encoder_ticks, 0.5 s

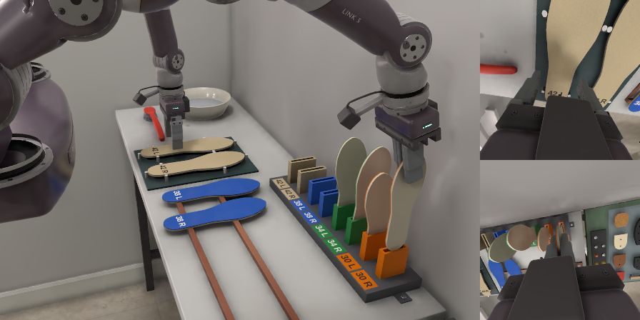R joints 7 53 13 54 3 44 -9, 656 -252 233, 27 1 -96, 0 -100 -1, 9. L joints 31 65 0 102 -2 13 -29, 404 394 52, 0 1 -100, 0 -100 -1, 75. Torso joints 805. Base. Camera 169 -790 598, 30 84 -46, 94 -34 0
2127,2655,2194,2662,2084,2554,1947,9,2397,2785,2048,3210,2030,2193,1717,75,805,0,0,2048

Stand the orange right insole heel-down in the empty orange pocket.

2127,2660,2198,2662,2084,2544,1946,0,2397,2785,2048,3210,2030,2193,1717,75,805,0,0,2048
